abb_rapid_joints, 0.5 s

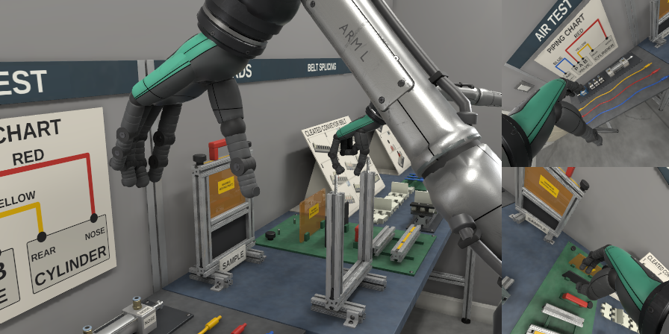R joints 95 74 -81 121 66 -72 51, 489 -257 212, 2 0 -100, 100 0 2, 26, tips 15 26 124, 24 67 126, 6 67 125, -10 40 66, -21 39 59. L joints 10 78 40 109 83 -102 12, 380 460 359, 0 0 -100, -100 0 0, 96, tips 15 12 123, 21 -106 124, 4 -106 125, -13 -107 122, -28 -104 102. Torso joints 296. Base. Camera 105 806 465, 51 -83 -21, -85 -52 -2
T_ROB_R: MoveAbsJ [94.6,73.9,-81.0,121.5,66.0,-72.3,50.6], vmax, fine, tool0;
T_ROB_R: g_MoveTo 25.8;
T_ROB_R: Set_thumb [14.9,26.3,124.5];
T_ROB_R: Set_index [23.9,67.2,125.6];
T_ROB_R: Set_middle [6.0,67.1,124.9];
T_ROB_R: Set_ring [-9.8,40.4,65.8];
T_ROB_R: Set_little [-21.5,38.8,59.3];
T_ROB_L: MoveAbsJ [10.4,77.7,40.4,109.5,83.0,-101.9,11.6], vmax, fine, tool0;
T_ROB_L: g_MoveTo 96.0;
T_ROB_L: Set_thumb [15.0,12.0,123.1];
T_ROB_L: Set_index [21.1,-105.7,124.2];
T_ROB_L: Set_middle [4.0,-106.2,125.3];
T_ROB_L: Set_ring [-12.6,-106.9,121.5];
T_ROB_L: Set_little [-28.1,-104.4,102.2];
Set_torso [295.8];
Set_base [0.0,0.0,0.0];

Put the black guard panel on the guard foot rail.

T_ROB_R: MoveAbsJ [85.6,74.8,-84.3,106.0,63.7,-55.1,38.7], vmax, fine, tool0;
T_ROB_R: g_MoveTo 25.9;
T_ROB_R: Set_thumb [14.9,26.0,124.8];
T_ROB_R: Set_index [24.0,67.3,125.7];
T_ROB_R: Set_ring [-9.8,40.4,66.0];
T_ROB_R: Set_little [-21.3,38.8,59.6];
Set_base [0.0,0.1,0.0];
